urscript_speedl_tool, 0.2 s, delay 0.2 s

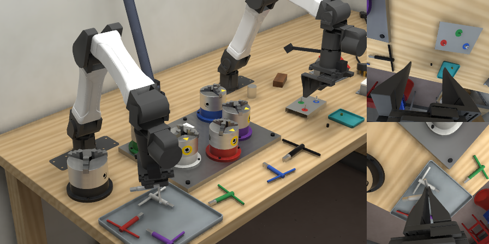R -64 845 1229, 11 98 18, 99 -12 8, 5. L 382 808 1625, -2 100 -6, 69 6 72, 75. Camera 920, 0 49 87, 100 0 0

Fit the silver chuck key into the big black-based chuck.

speedl(in_tool([-0.002, -0.101, 0.004, -0.01, 0.05, 0.79]), a=5) # right
rq_move(255) # right
speedl(in_tool([0.000, 0.000, 0.000, 0.00, 0.00, 0.00]), a=5) # left
rq_move(0) # left
